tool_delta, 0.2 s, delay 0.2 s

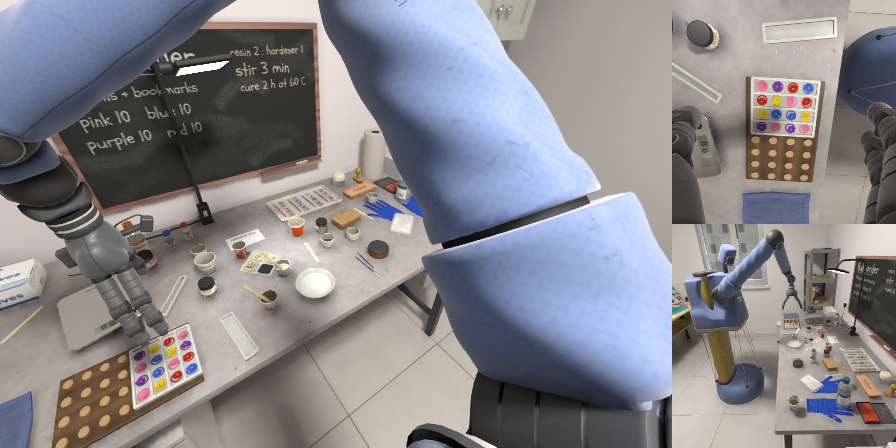R -371 424 349, 9 99 7, 56 1 -83, 152, tips 0 -92 176, 15 90 178, -15 91 178. Base. Head -34 36. Camera 647, 0 59 81, 100 0 0

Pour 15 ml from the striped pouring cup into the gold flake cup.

R505500464t500500500i500500501m500499500 B500500500 E500500
